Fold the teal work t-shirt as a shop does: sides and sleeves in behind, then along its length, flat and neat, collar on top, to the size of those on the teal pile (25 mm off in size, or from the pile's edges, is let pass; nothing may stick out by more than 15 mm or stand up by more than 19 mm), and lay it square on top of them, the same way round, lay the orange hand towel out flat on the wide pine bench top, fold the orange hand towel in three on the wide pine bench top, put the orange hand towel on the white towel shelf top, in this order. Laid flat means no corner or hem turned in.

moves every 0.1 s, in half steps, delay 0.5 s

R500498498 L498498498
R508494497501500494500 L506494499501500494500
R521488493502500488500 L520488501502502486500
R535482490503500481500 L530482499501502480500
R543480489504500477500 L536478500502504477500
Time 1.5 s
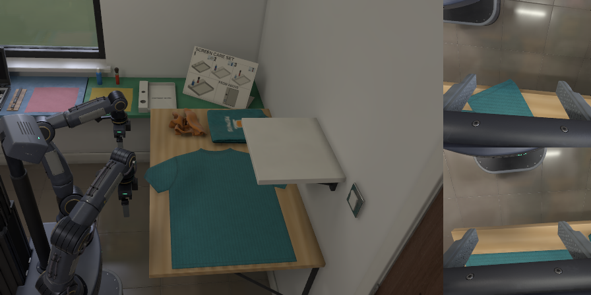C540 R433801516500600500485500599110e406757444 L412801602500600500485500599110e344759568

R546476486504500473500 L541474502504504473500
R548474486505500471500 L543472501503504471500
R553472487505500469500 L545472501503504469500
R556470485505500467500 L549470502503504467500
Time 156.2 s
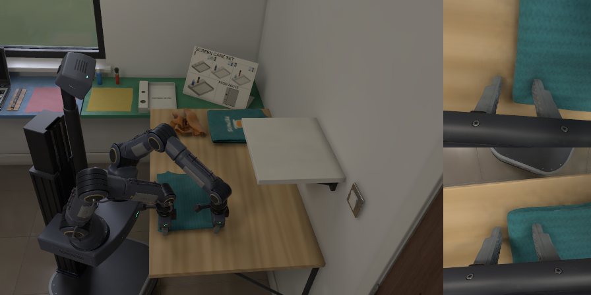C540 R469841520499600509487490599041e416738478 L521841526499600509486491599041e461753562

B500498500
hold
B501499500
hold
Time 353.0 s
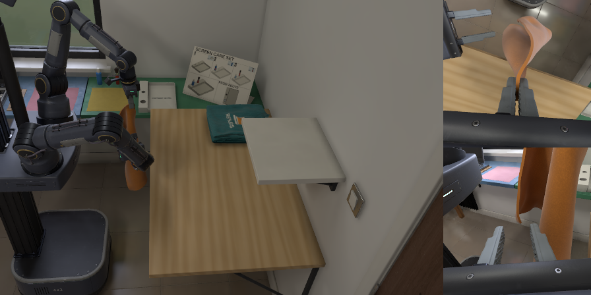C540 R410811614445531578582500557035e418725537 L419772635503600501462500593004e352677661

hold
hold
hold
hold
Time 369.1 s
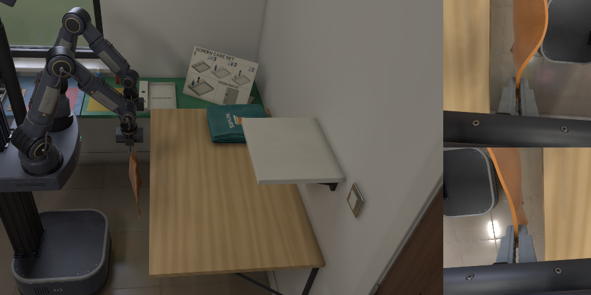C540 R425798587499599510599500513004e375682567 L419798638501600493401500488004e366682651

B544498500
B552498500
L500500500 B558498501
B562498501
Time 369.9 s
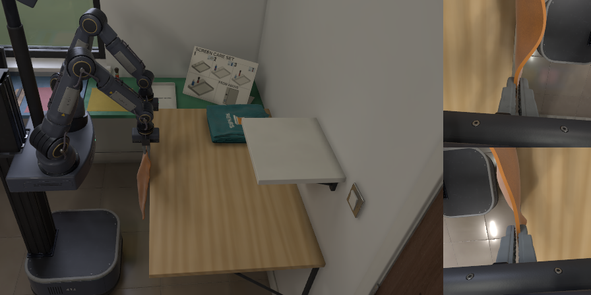C540 R445798589499599510599500513004e395682569 L438798640501600493401500487004e386682653

B546498500
B539499500
B528499500
B515499500
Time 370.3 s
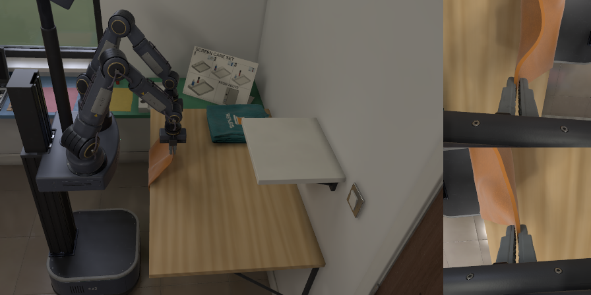C540 R476798592499599510599500513004e428682572 L469798643501600493401500487004e419682656

hold
hold
R498498500
hold
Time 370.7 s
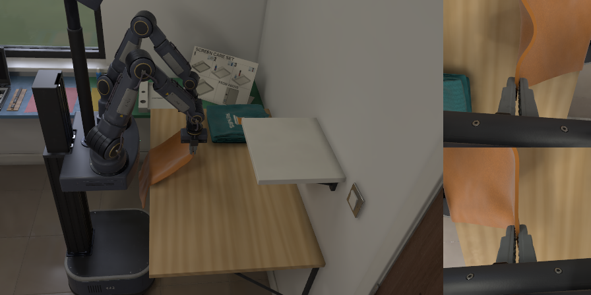C540 R495798594499599510599500513004e445682573 L488798645501600493401500487004e436682658

hold
hold
hold
hold
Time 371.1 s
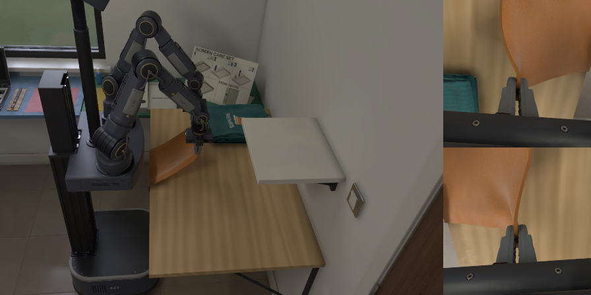C540 R497798594499599510599500513004e446682573 L490798645501600493401500487004e437682658

hold
hold
hold
R508514497500500498500 L506514501500500498500
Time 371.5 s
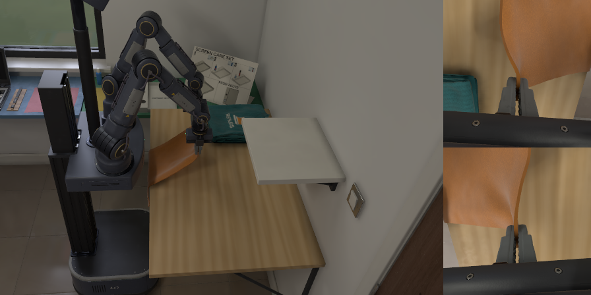C540 R497798594499599510599500513004e447682573 L490798645501600493401500487004e437682658

R515528495499500496500 L516528499501500496500
R522536496499500496500 L522536500501500496500
R524536496497502494500 L524536500501500496500
R526538496497502494500 L525538502501500494500
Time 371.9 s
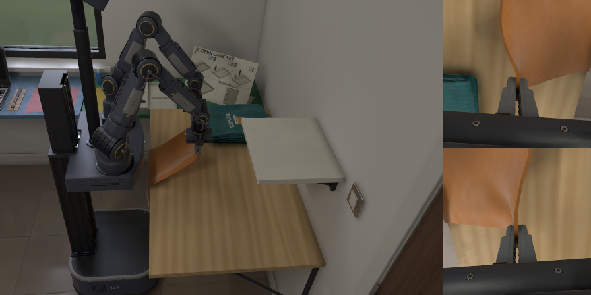C540 R497798594499599510599500513004e447682573 L490798645501600493401500487004e437682658

R528540498499500494500 L527540502501500494500
R530540497499500492500 L531540501499498494500
R532542497497500492500 L533542501501498492500
R536542500497500492500 L535542504501500492500
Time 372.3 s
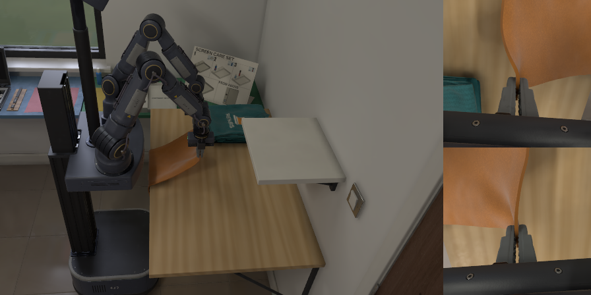C540 R501804593501600509599498513004e453686577 L494805645503600493401502487004e444686656

R538542500499502492500 L537542504501500494500
R539542502501502492500 L539542504501500494500
R539542504501500494500 L541542503501500492500
R541542505501500494500 L543544505501500492500
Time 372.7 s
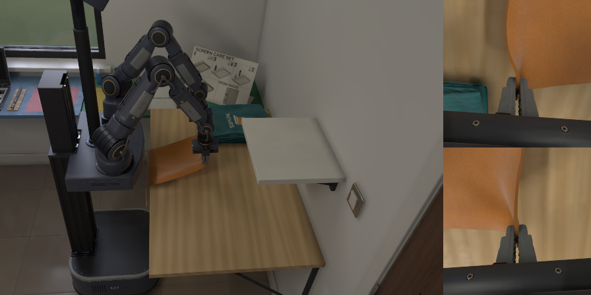C540 R508814593506600507599493512004e461692581 L501814646507600494401506487004e453692654

R545542505501500492500 L544542507501500494500
R545536505501500494500 L545536505501498494500
R548530506501500494500 L545530505501498494500
R548524506500500498500 L547524505500500498500
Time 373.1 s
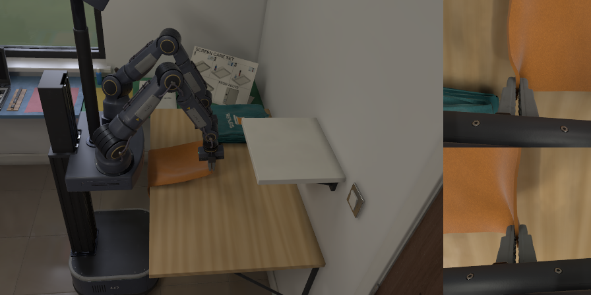C540 R517824593511599506599488512004e469701583 L510824647512599495401511487004e462700653

R545518505501500504500 L546518507499502504500
R547514505499500506500 L546514507499502506500
R547510505499500506500 L546512507499500506500
R543508505499500508500 L543508505499500508500
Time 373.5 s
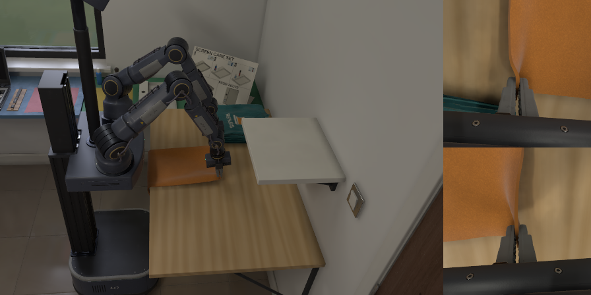C540 R527833594515599507598484512004e476710585 L520833648516599495402516486004e469710653

R539506506499500508500 L541506505499500508500
R535506504499500508500 L537504504499500508500
R531504503500500510500 L529504505498500511500
R529502503498498512500 L527502502498502512500
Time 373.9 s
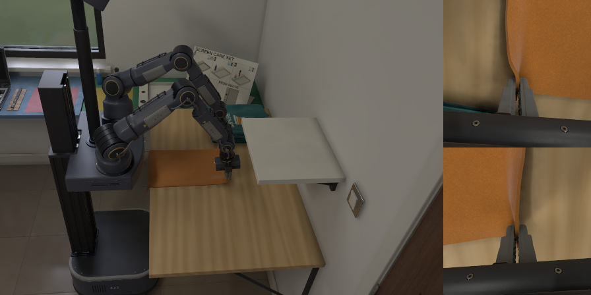C540 R538837596512599506598487512004e482719586 L531837649513599495402512487004e475718654

R525500504498498512500 L525502502498502512500
R521500503500500512500 L523500502498500512500
R518500501500500512500 L519500503498500512500
R516500501498500511500 L516500501500502510500
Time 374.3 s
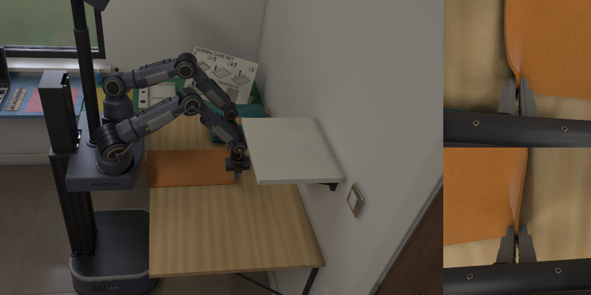C540 R547839597505600506599494512004e486728585 L540839651506600494401505487004e479728655

R512498502497500509500 L512500502499502508500
L504498501499500504500
R500498500500500502500
hold
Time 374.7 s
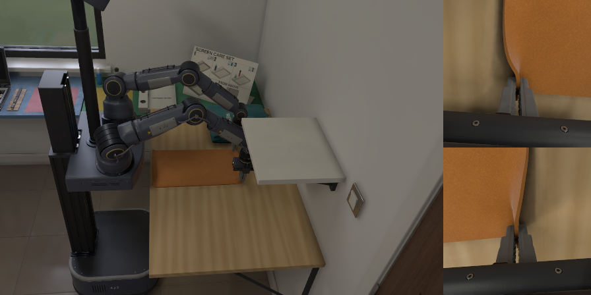C540 R553839598495600505599504513004e490739584 L545839651496600492401495488004e482739656

L498498500
R498500498500500500514 L498498500500500500514
hold
hold
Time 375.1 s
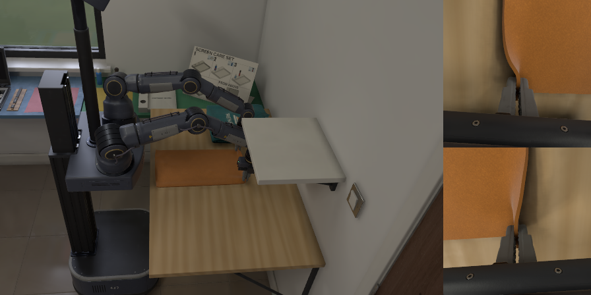C540 R555839598490599503599510513004e492745583 L548840651490599492401490488004e483745656

hold
hold
hold
R496498501500500500504 L498498500500500500504
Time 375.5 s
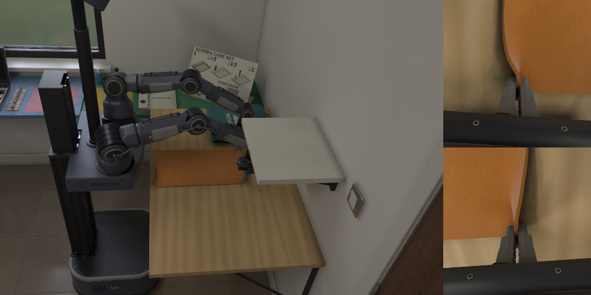C540 R555839598489599503599510513004e492746583 L548839652491599492401490488004e483745656

R498498500 L500500500
R500500500502500498500 L500502500502500498500
R504502499 L502502500
R506502501499500496500 L506500501499500496500
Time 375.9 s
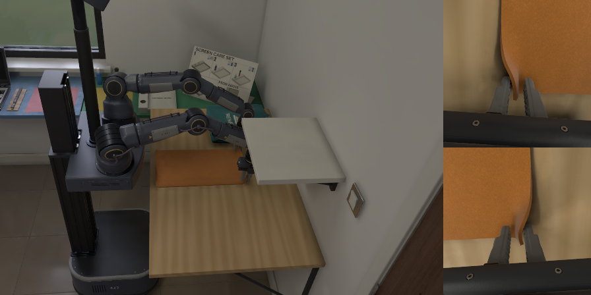C540 R555839598489599503599510513018e492746583 L548839652491599492401490488018e483745656

R510502500499500494500 L511502502499500494500
R514502502501500492504 L514504502501500492504
R521502503502500489500 L521504503502498489500
R525502504502500488500 L525502504502498488500
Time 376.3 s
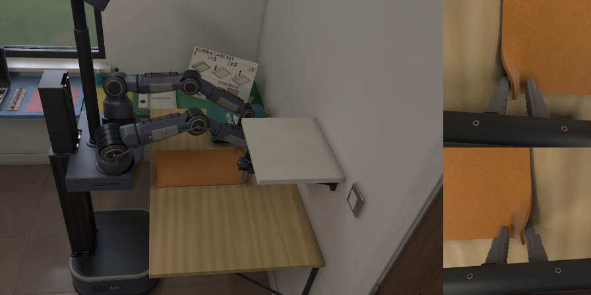C540 R556840598490599504599510513022e492746582 L548840652491599492401490488022e483746656

R527502504502500486500 L527500504502500486500
R527500502501500484500 L527500504502500486500
R525498502502502486500 L525498502502498486500
R523496502502502488500 L521496503502498486500
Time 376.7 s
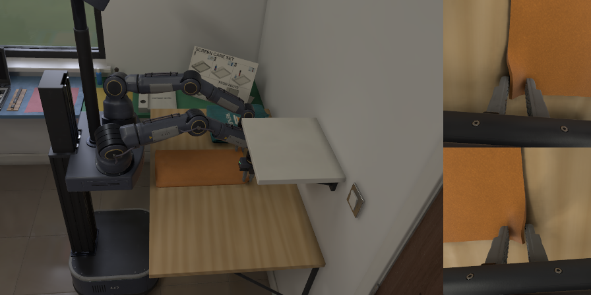C540 R559840598494600504599505513022e492748582 L552841652496600492401495488023e484747656

R518496501502500488500 L518494501502500488500
R514494502502500489500 L514496502502500489500
R506494501501500494500 L506496501
hold
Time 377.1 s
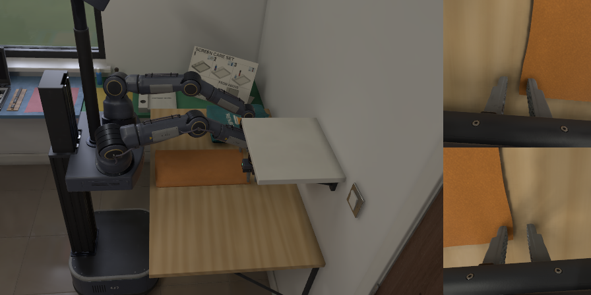C540 R565841599505600505599494512026e492748583 L558841653506600494401505487026e484748656

hold
hold
hold
hold
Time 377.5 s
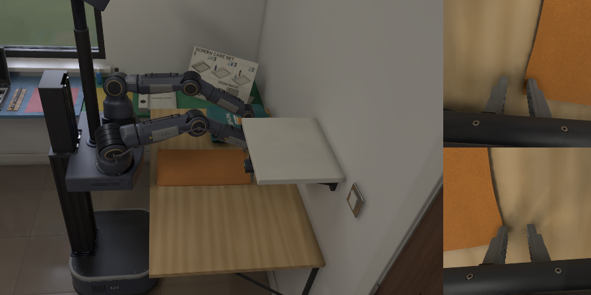C540 R569841600513599507598486512026e492747583 L562841653514599495402514487026e483747655

R494498501
hold
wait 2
R498488498501500496503 L500488498499500496503
R498478498500500490506 L498478498500500490506
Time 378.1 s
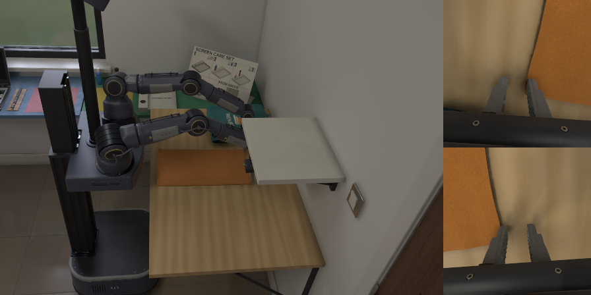C540 R569840600513599507598486512026e492747583 L562841653515599495402514487026e483746655

R494470501502500488500 L493470497502498488500
R488472502502502488508 L489470498502498488508
R484476501500502490500 L485474496502500489500
R480480501501500492500 L481482497501500492500
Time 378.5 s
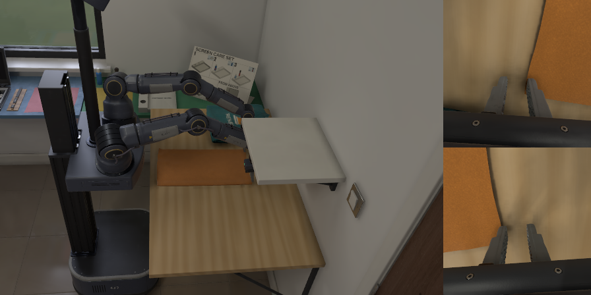C540 R569840600514599507598485512026e492745583 L562840653515599495402515487026e483745656

R486488500 L486490498
R494496499
L498498498
hold
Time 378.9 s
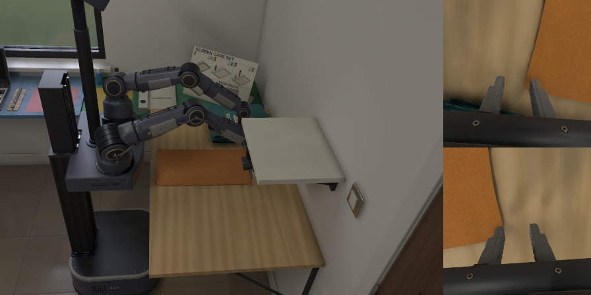C540 R567834600523597508597476511034e489734585 L561834653524597496404524486034e481734654

B499500500
B491500500
B476500500
B462500500
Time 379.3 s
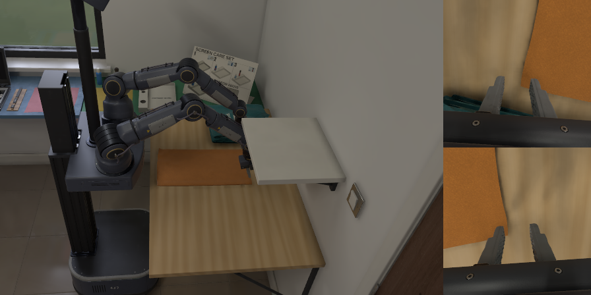C540 R566833600525597508596474511034e487731585 L559833652526596496404525486034e480730654

B454500500
B455500500
B466500500
B482500500
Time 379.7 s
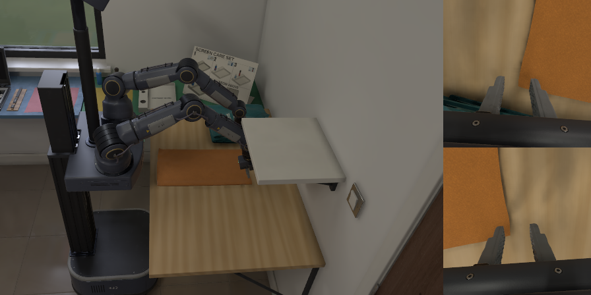C540 R562834600524597508596475511034e483731584 L555834652526597496404525486034e475730654

L506504501500500500500
hold
hold
L494494499
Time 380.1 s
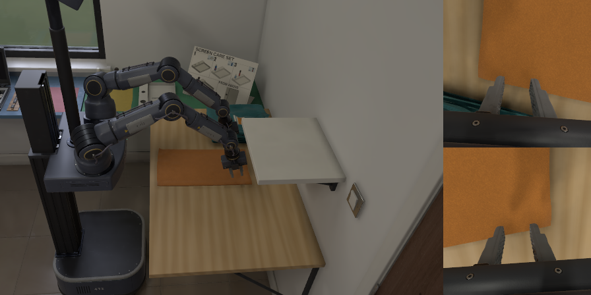C540 R543832597525596508596474511034e468730583 L537833649526596496404526486034e460730652

hold
hold
R498498500
hold
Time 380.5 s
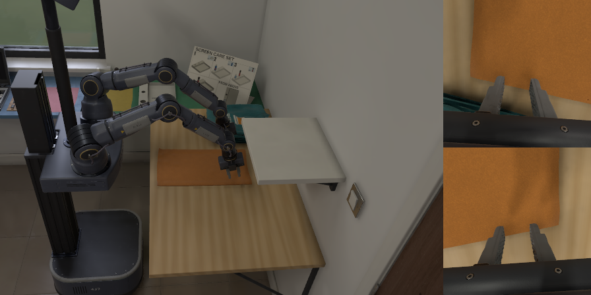C540 R542833597525597508596475511034e464731582 L535834649526596496404525486034e456731651

hold
R473494496500500502500 L473494496500500502500
R446492494500500502504 L446490493500500502504
R430488495500500502500 L429488489499500504500
R424490494499500504506 L425488488499500504506
R420492493499500506500 L421492488499500506500
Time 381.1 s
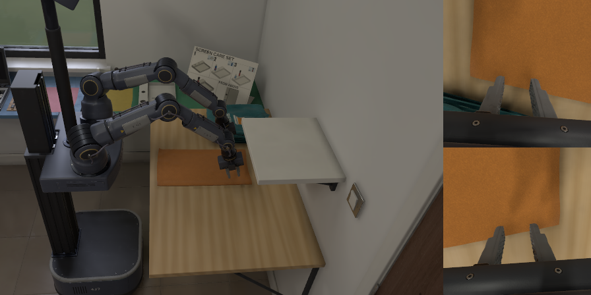C540 R542833597525597508596474511034e463731582 L535833649526596496404526486034e456730651

R413494490499500506500 L413494488499500506500
R409496488499500508500 L409496486499500508500
R401496490498498511500 L402496483500500510500
R403498489498498511500 L404498485500502510500
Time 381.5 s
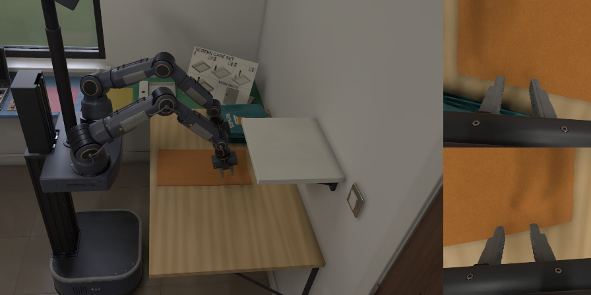C540 R530831596523597508596476511034e458720582 L524832648524597496404523486034e451719651

R403500487498500511500 L403498487500502512500
R403500487498500512500 L402498485500500512500
R407498489500500510500 L407498487500500510500
R409498490500500510500 L411500488500500510500
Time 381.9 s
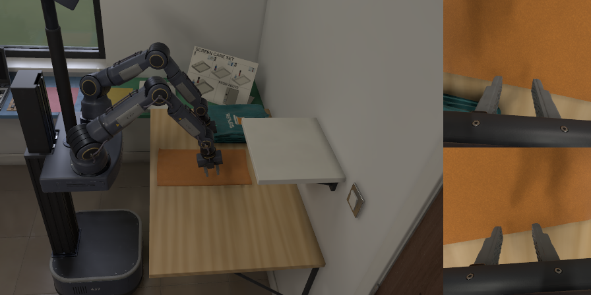C540 R511830594518598508598481511040e452709582 L504831645519598495403518486040e445709649

R413498490500500510500 L415500487500500510500
R421500490498500511500 L419498489500502510500
R427500489497498509503 L427498489499502508503
R434498490499498508500 L434498492499500508500
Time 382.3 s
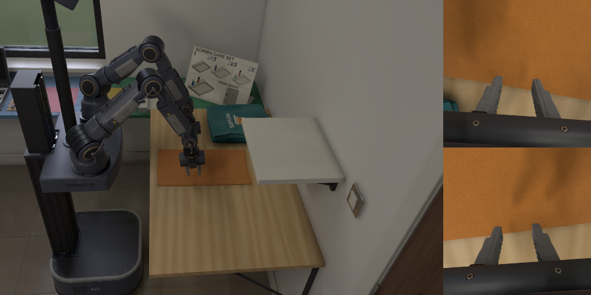C540 R490830592510599506599489512040e446702581 L483830642512599495402511487040e439702648

R446498493499500506500 L446498493499500508500
R469500495 L469500495
R490500500500500502500
R498500500
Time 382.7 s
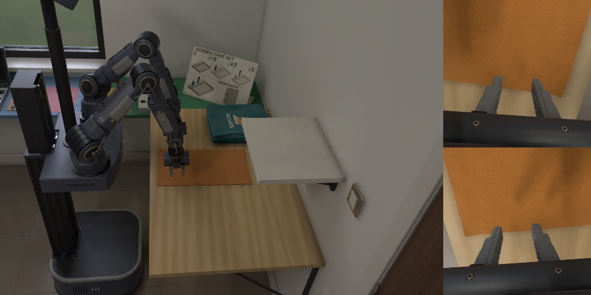C540 R472830589503600505599496512040e442698580 L465830639504600495401504487040e435698646

L498498500
hold
hold
hold
